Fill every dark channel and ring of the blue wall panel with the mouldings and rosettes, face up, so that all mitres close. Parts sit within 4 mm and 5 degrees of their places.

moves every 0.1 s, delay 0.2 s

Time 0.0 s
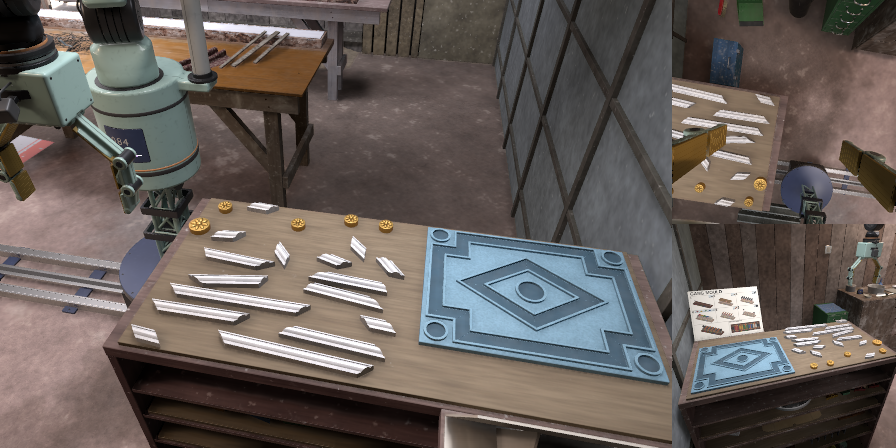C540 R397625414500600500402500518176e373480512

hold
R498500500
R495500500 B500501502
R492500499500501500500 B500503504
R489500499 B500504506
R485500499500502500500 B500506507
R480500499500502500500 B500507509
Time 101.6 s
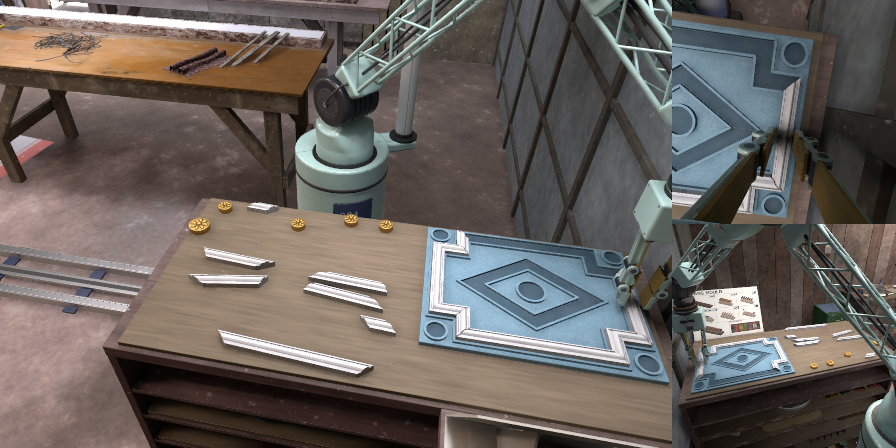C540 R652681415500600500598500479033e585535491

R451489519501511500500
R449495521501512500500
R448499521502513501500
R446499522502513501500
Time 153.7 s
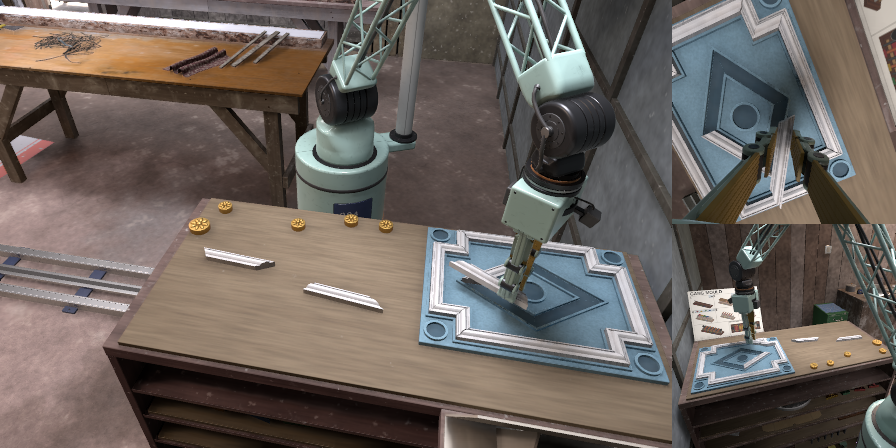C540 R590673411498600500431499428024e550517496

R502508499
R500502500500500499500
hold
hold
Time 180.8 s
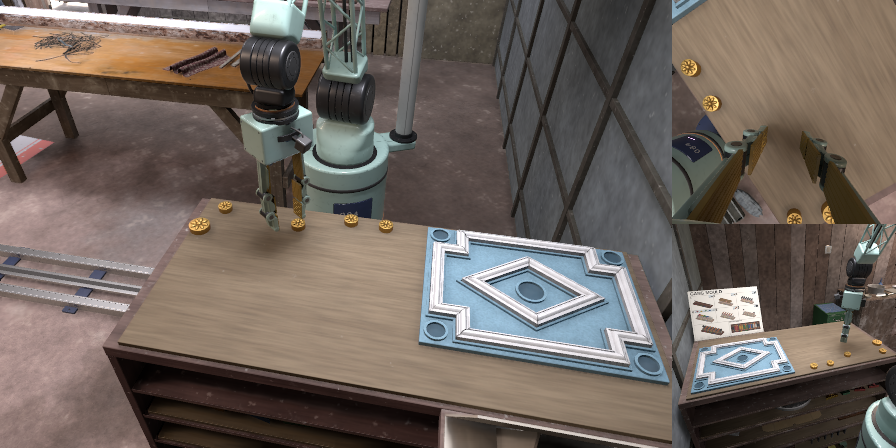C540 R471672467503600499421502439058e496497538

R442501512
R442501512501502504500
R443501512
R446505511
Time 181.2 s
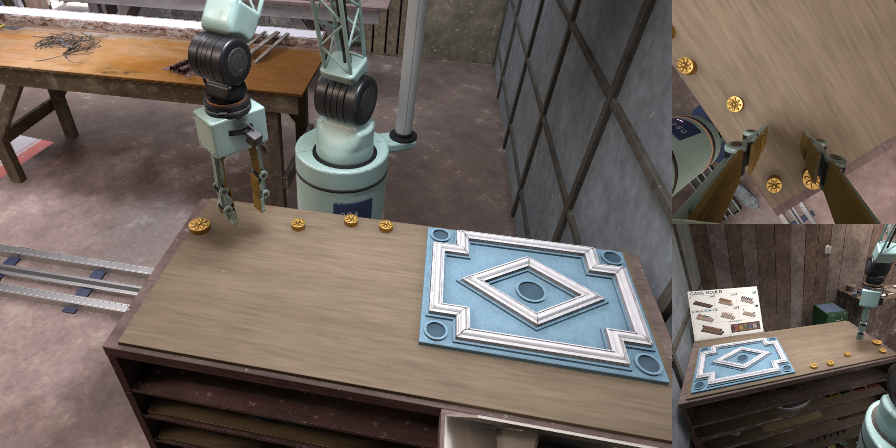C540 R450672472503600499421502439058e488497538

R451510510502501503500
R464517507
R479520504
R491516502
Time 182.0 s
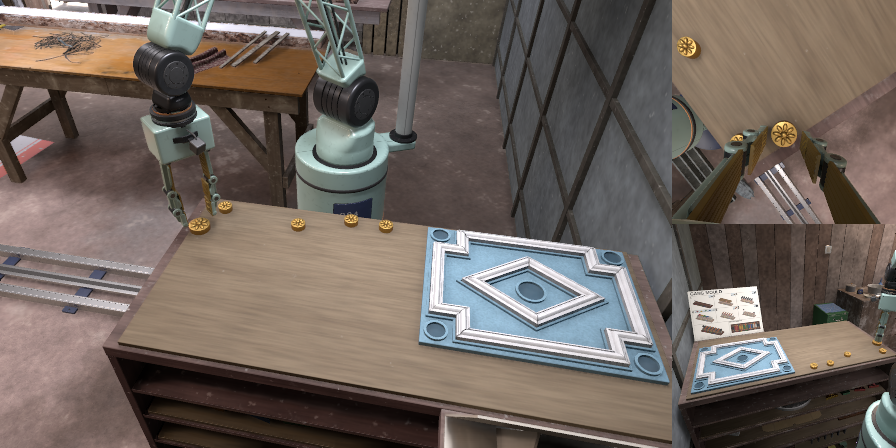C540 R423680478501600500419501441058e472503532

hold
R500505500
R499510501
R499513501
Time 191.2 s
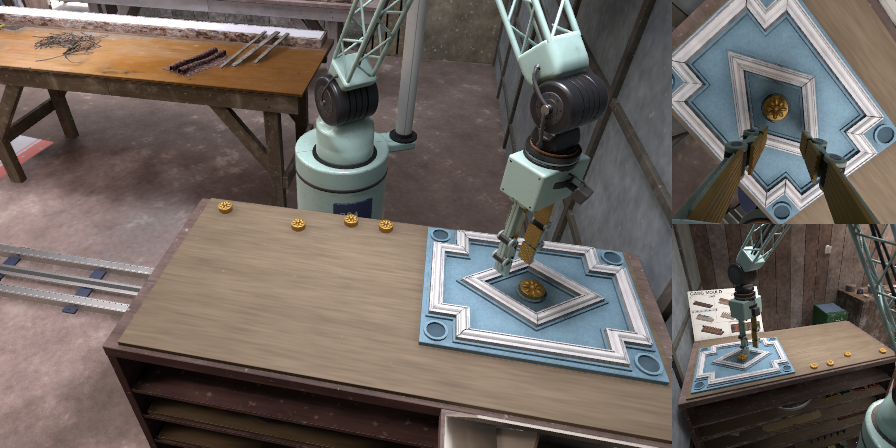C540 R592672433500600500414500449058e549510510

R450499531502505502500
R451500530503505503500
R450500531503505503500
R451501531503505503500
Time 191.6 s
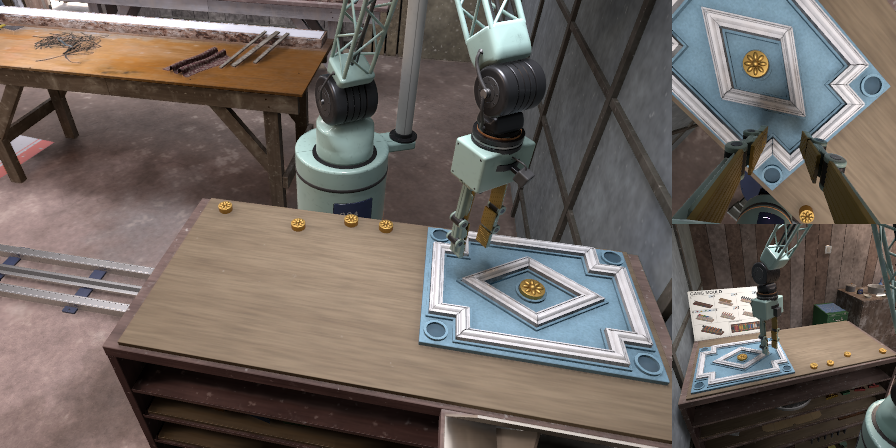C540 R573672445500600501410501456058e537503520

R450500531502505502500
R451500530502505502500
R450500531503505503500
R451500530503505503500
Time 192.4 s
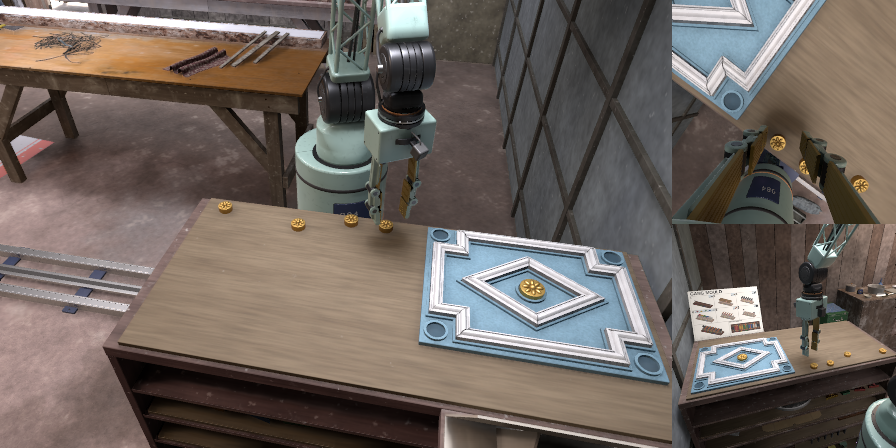C540 R532672471501600506405502469058e519496539

R470516518502503503500
R482519511502502503500
R492516504
R498510501
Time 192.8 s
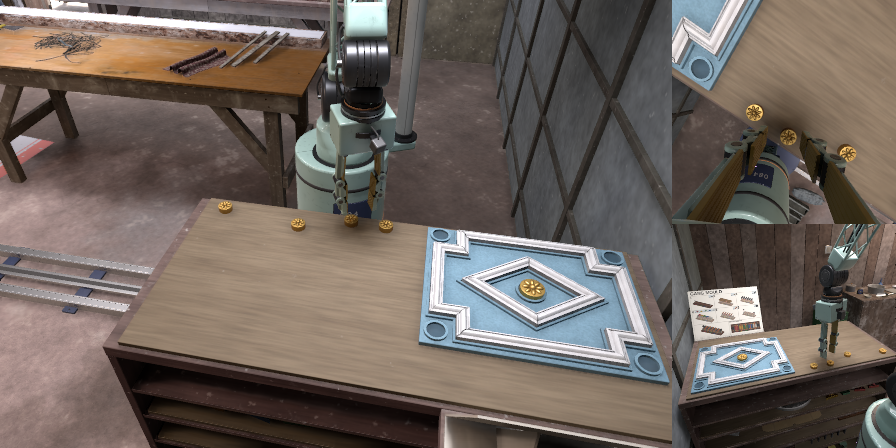C540 R516676481500600507403502475058e513495543

hold
R500501500
hold
hold
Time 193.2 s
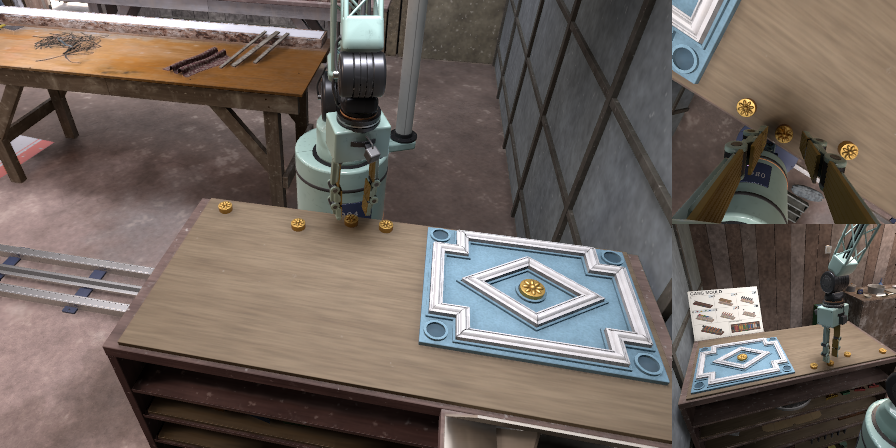C540 R514680483498600508403500475058e513496538

R500505501500500500485
R499510501
R499513501
R500512501
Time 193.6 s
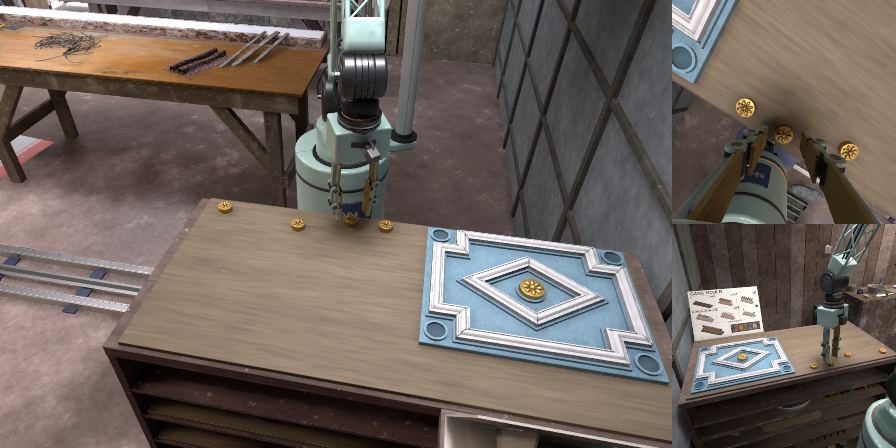C540 R514681483498600508403500475055e513496537

R500509501
R500505501
R500502501
R500501500
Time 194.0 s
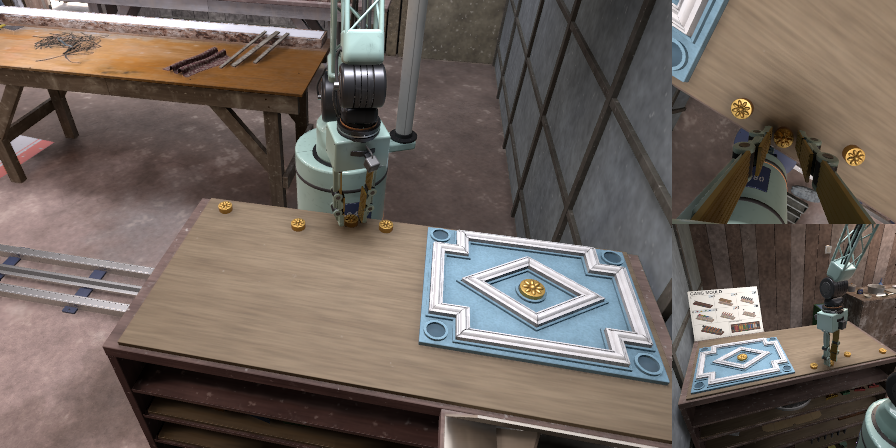C540 R514686483498600509403500475043e514497532

hold
hold
R500500500500500500482
hold
hold
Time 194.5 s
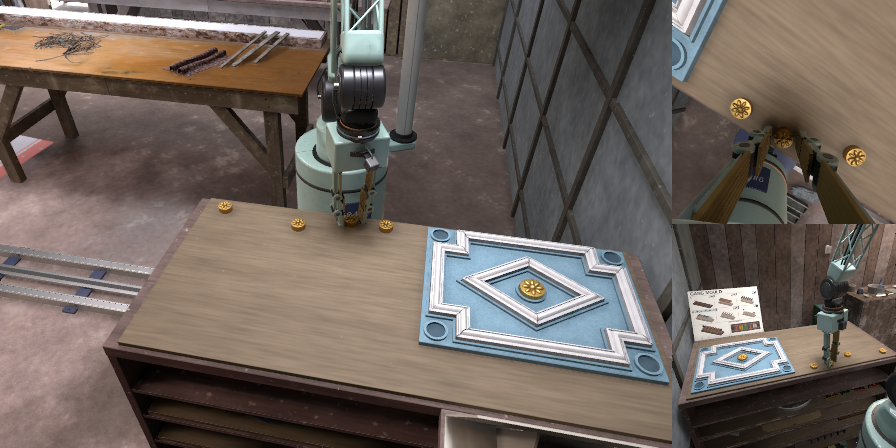C540 R514686483498600508403500475043e514497531

hold
R500499500
R500496500
R501492500
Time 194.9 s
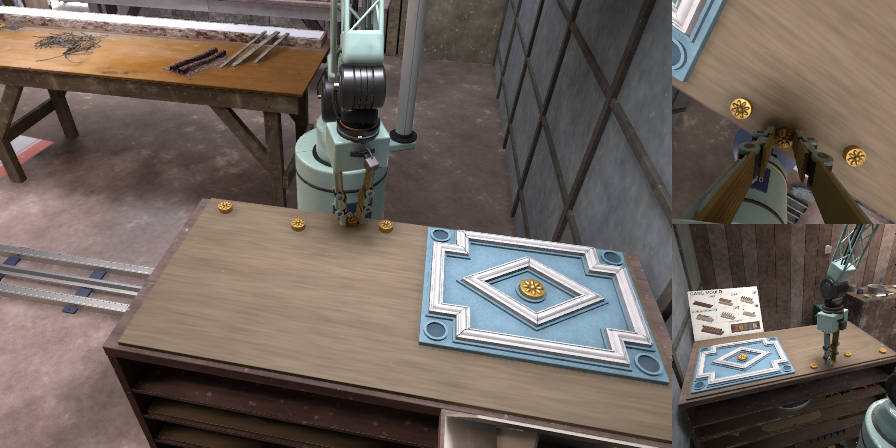C540 R514686483498600508403500475033e514497531

R502483499500500500490
R506476498500501500500
R518472495500505500500
R532476491500508500500
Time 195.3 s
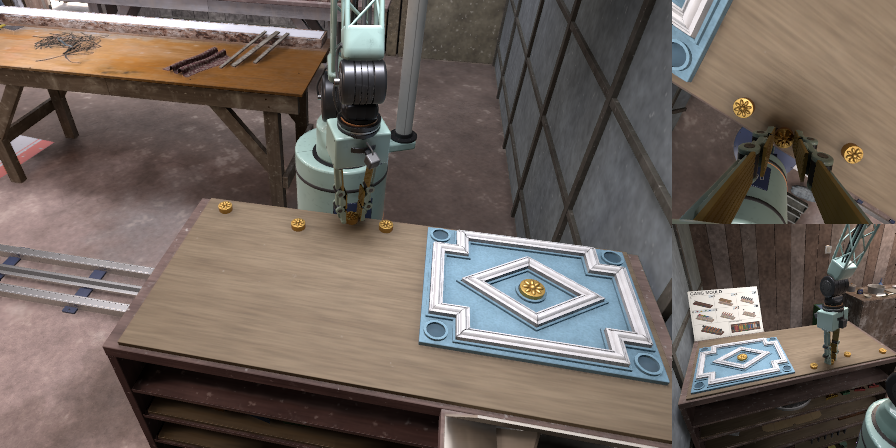C540 R514683483498600508403500475032e514496536

R544483488501511499500
R549491486501512498500
R551497485501512497500
R551500486500513497500
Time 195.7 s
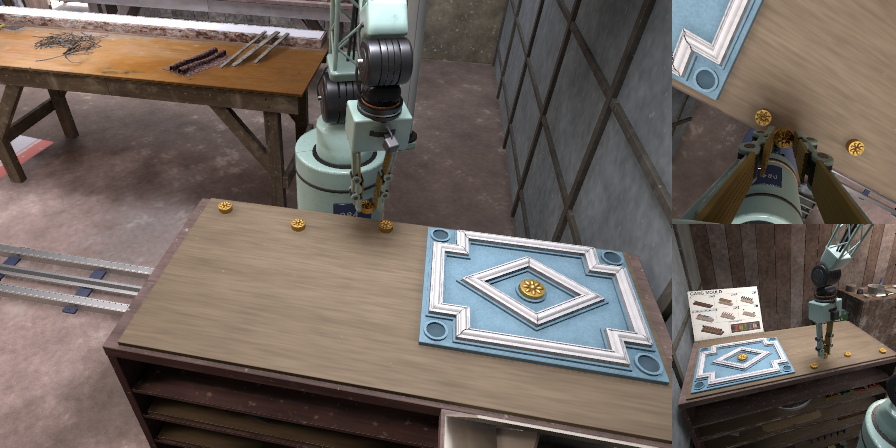C540 R525673480496600508401497485032e517494544

R551501486500513497500
R551501486500513497500
R549504487500512496500
R544507488500511496500
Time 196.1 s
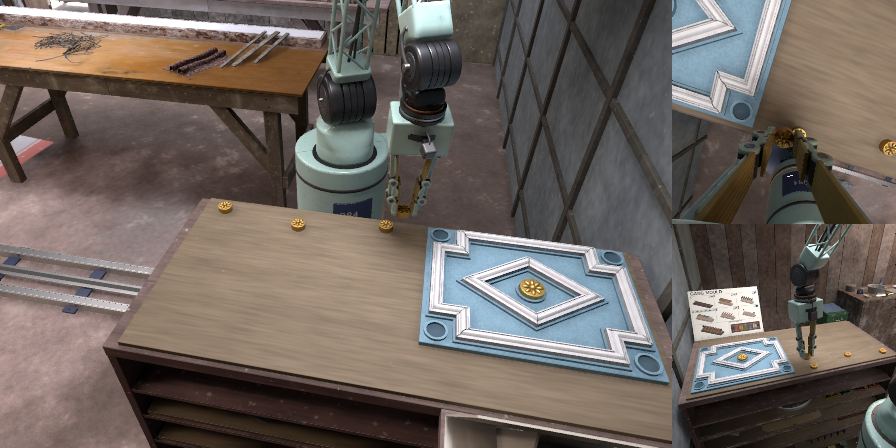C540 R546672474497600509400497503032e525496538

R532512491500508497500
R520514494499505497500
R509512498499503498500
R503507500
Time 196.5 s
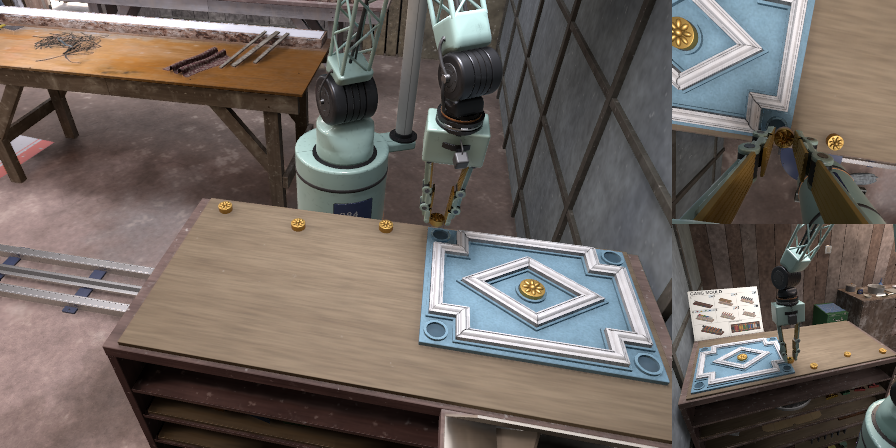C540 R564675469500600509402498518032e534500528

R500504500
hold
hold
hold
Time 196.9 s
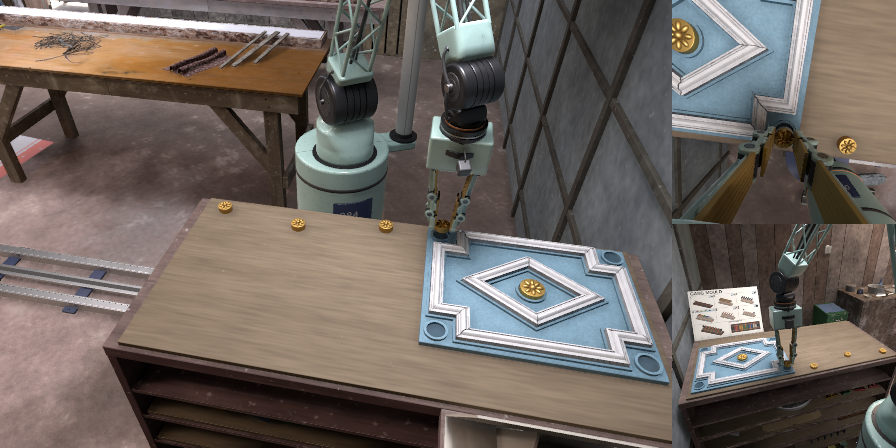C540 R566678468501600508402500520032e534500527

R500501500
R500503500
R500505500
R500506500
R500506500
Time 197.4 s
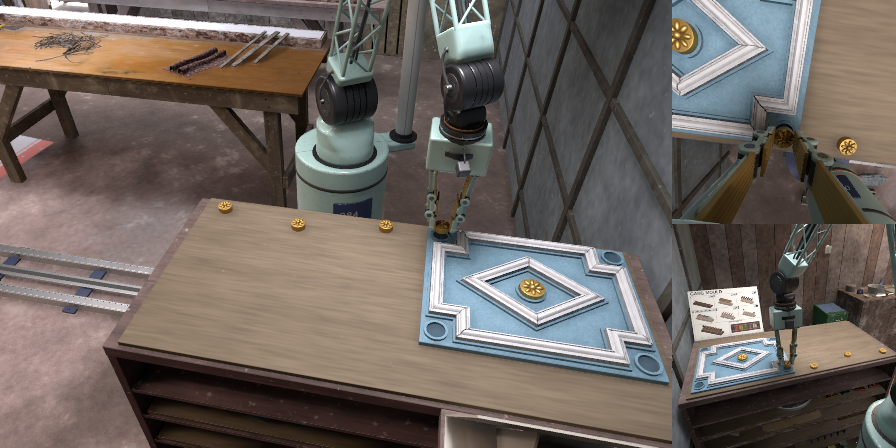C540 R566679468501600508402500520032e535501526

R500506500
R500506500
R500506500
R500506500
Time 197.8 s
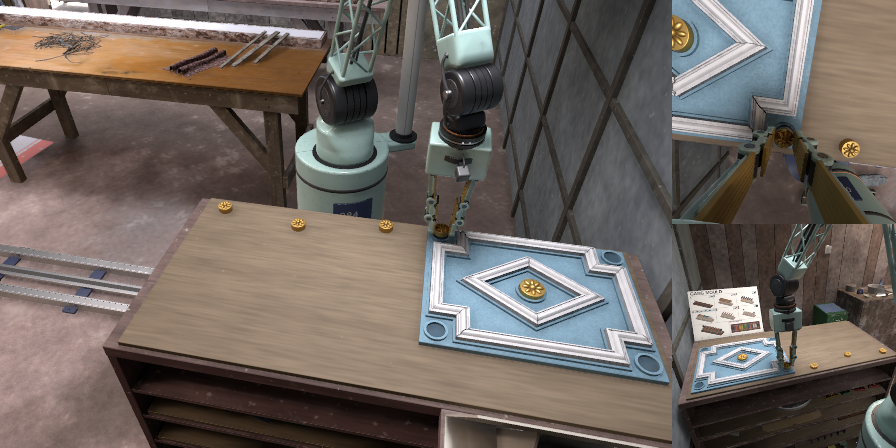C540 R566681468501600508402500520032e536502524

R500505500
hold
hold
R500501500500500500510
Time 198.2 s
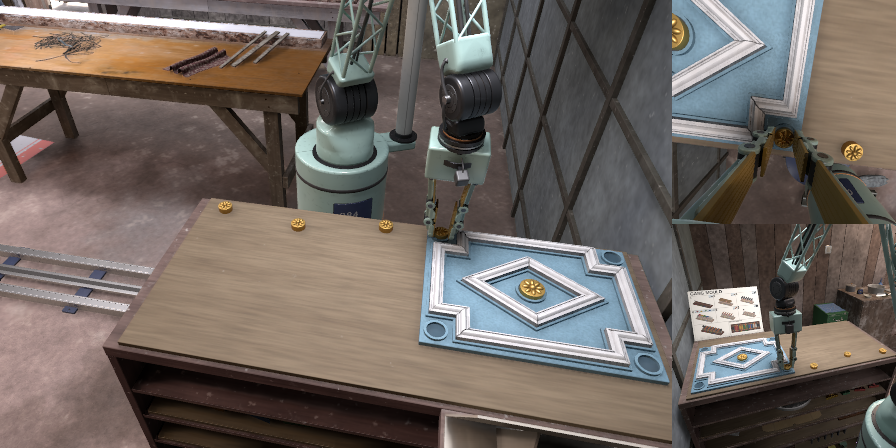C540 R566683468501600508402500520032e536502522

hold
hold
hold
R500498500
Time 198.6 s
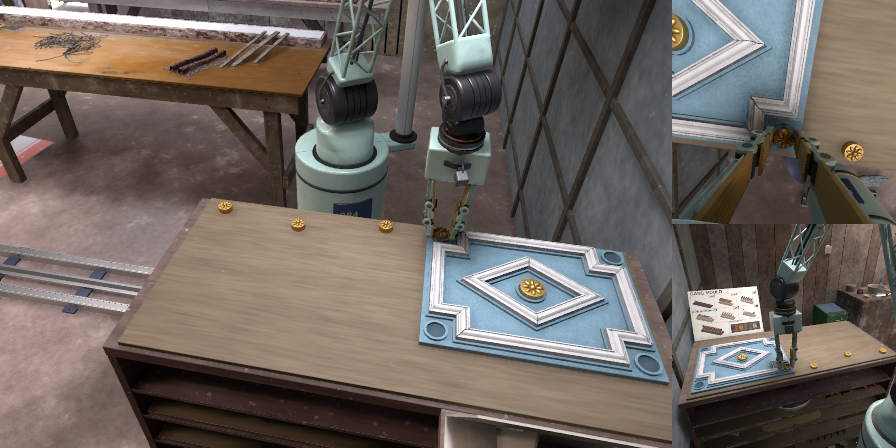C540 R566684468501600508402500520042e536502522

R500493500
R498486500
R494478501
R483476502
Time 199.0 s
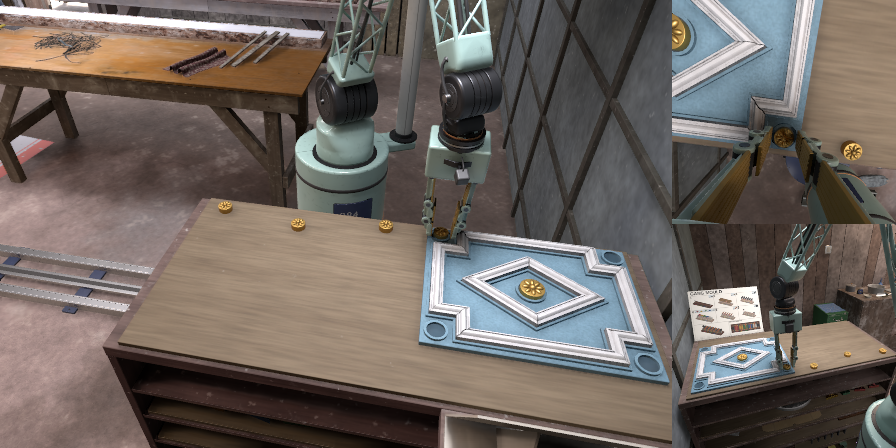C540 R565681468501600508402500520043e535501525

R466479504499499500500
R452486505
R445493507499499501500
R443499507498499502500
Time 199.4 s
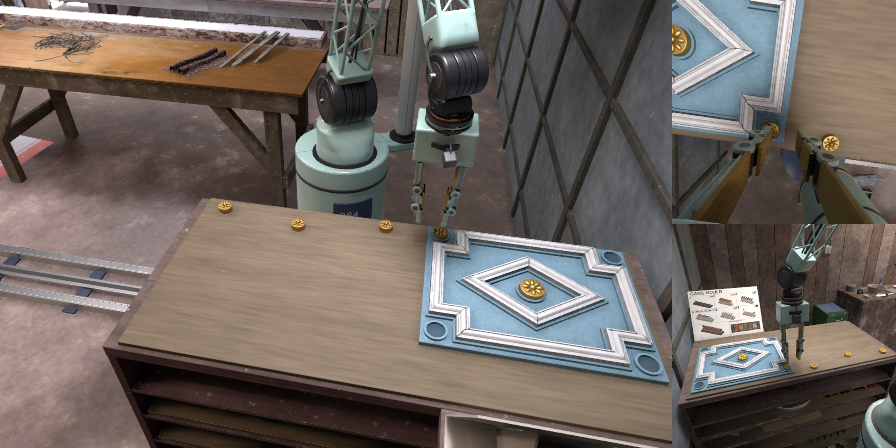C540 R556673469502600507402501519043e529498532

R442501508498498503500
R442500508
R442500506499499503500
R442500507499499504500
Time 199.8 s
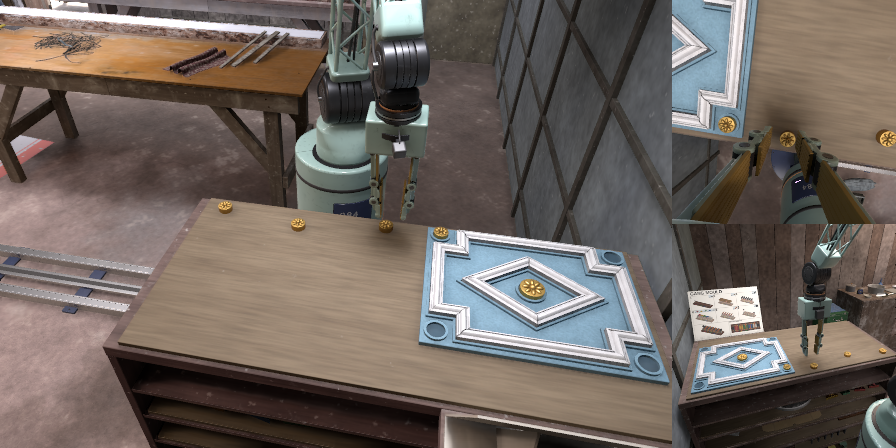C540 R533672473503600505402503518043e519495540

R443500507498498504500
R445500507
R446501507499499504500
R447503506499499504500
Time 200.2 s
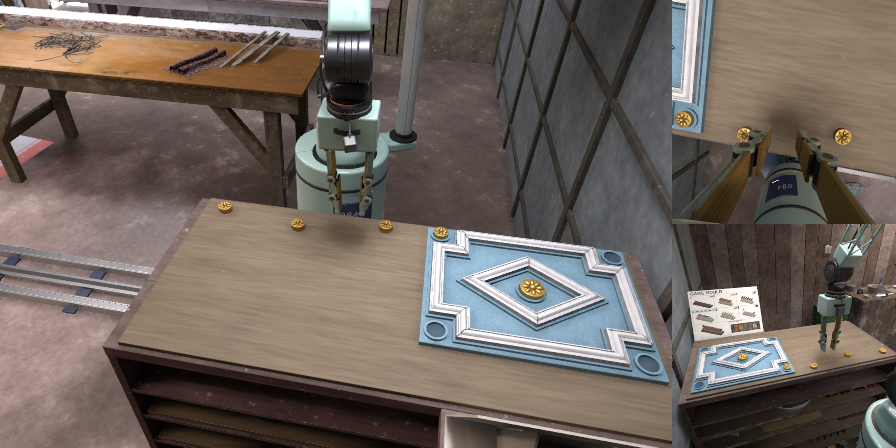C540 R507672476504600502401504515043e510494546

R450506507499499504500
R455512506499499504500
R468518504
R482520502
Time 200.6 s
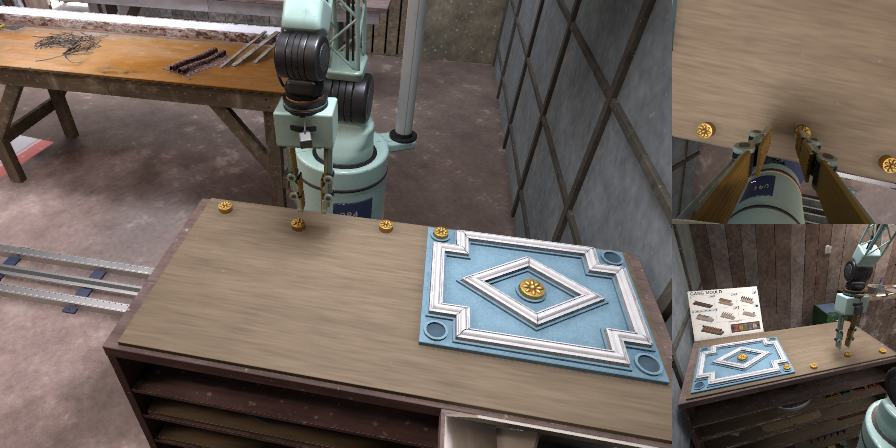C540 R488673478504600500401504514043e505494547

R493515501
R498508501
R500503500
hold
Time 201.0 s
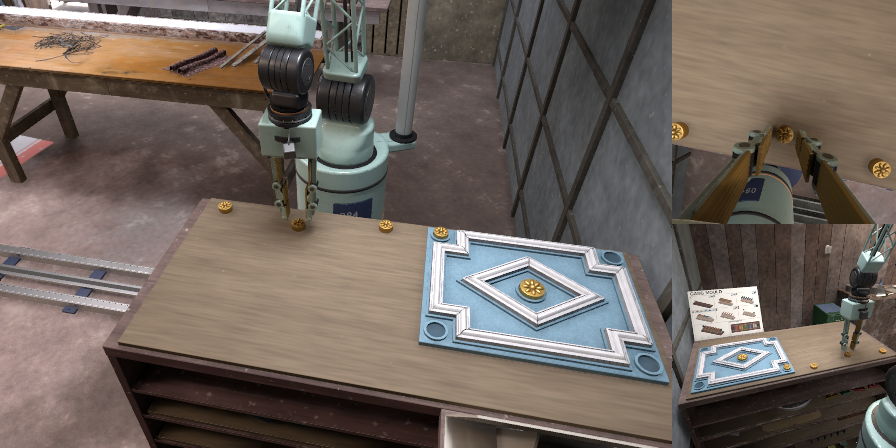C540 R482680480501600500401501514043e500496540

R500501500500500501500
R500500500
hold
R500500500
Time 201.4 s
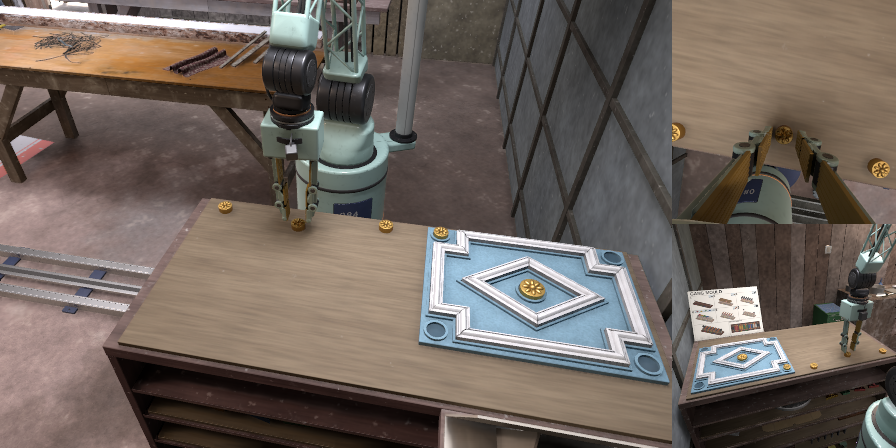C540 R482681479500600500401500514043e500496539

R500502501
R500504502
R500507502
R500508501
R500510500
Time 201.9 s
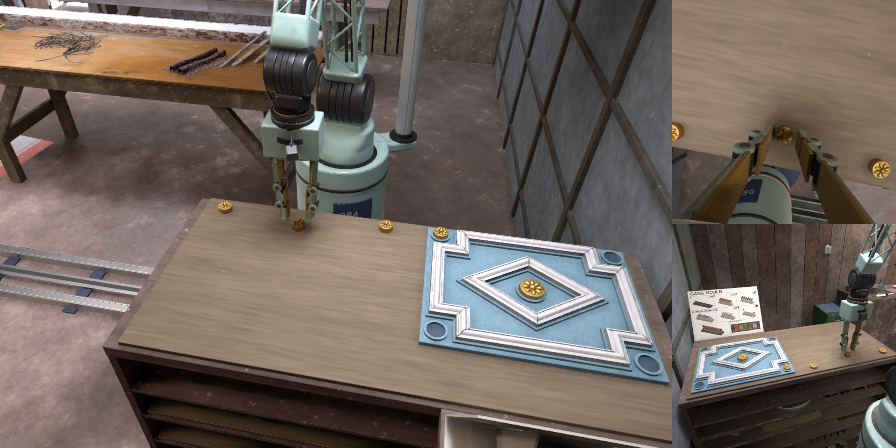C540 R482681480500600500401500514043e500496539

R500510500
R500508500
R500505500
hold
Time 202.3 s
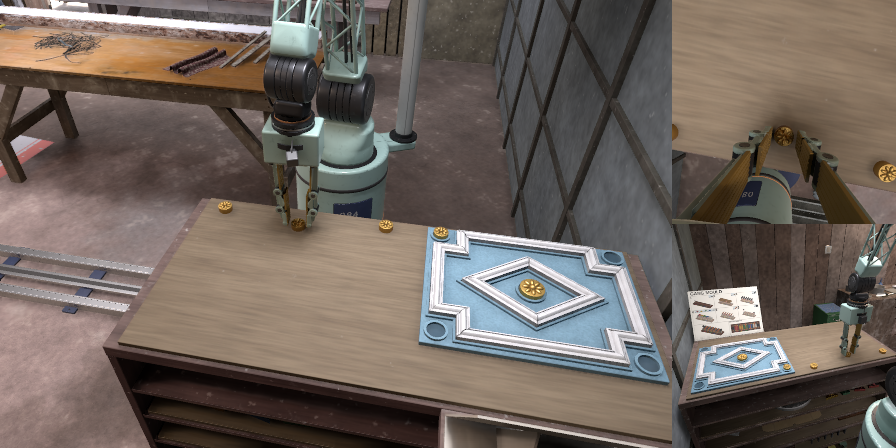C540 R482686480500600500401500514043e499497533

hold
hold
R500500500500500500482
hold
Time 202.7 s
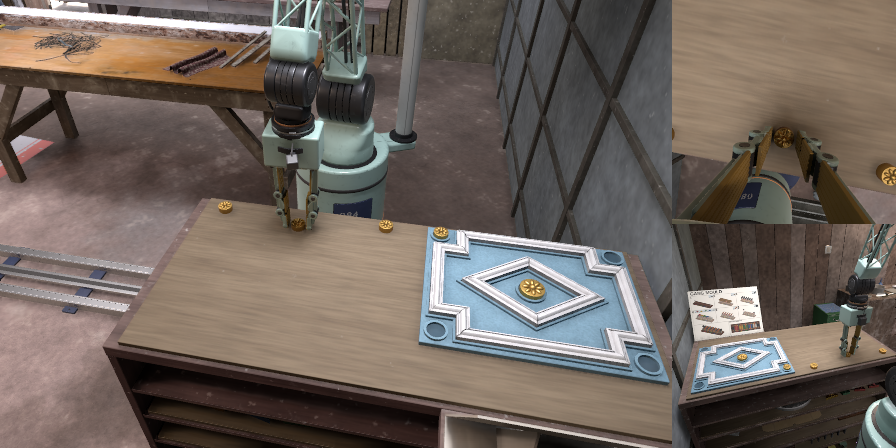C540 R482686480500600500401500514043e498498533

hold
hold
hold
hold
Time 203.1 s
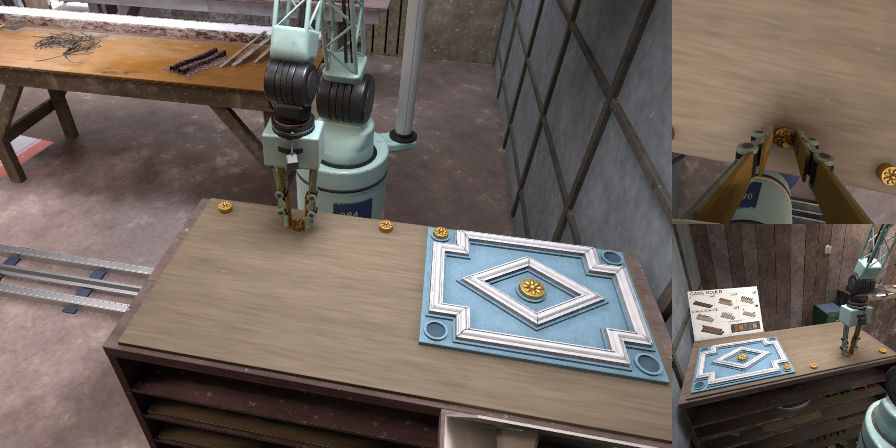C540 R482686480500600500401500514033e498498533

R500499500
R500495500
R500490499
R502481498
R506474493
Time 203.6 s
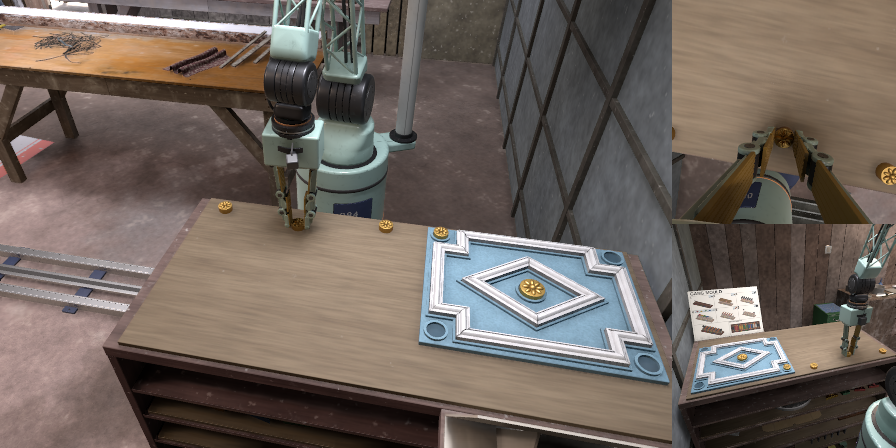C540 R482685480500600500401500514033e499497535

R516471483
R526476470500501500500
R534485461
R537494458
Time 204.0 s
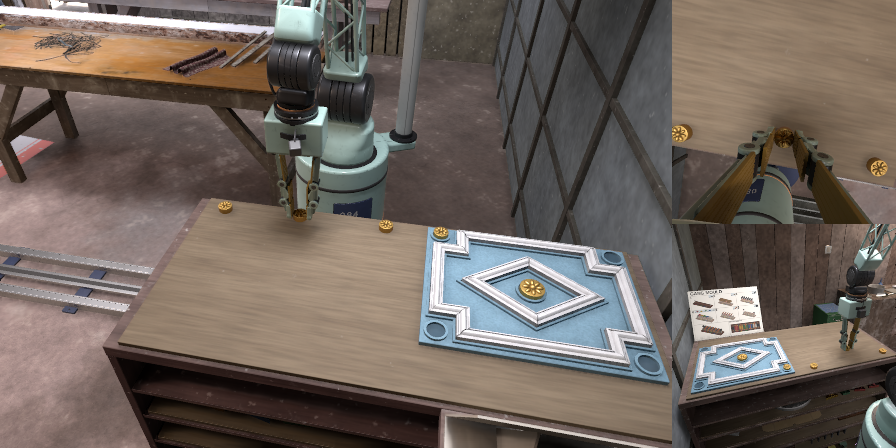C540 R484676477499600499401499514033e503495543

R539499457499500497500
R539500457499501497500
R539501456
R539501456499501498500
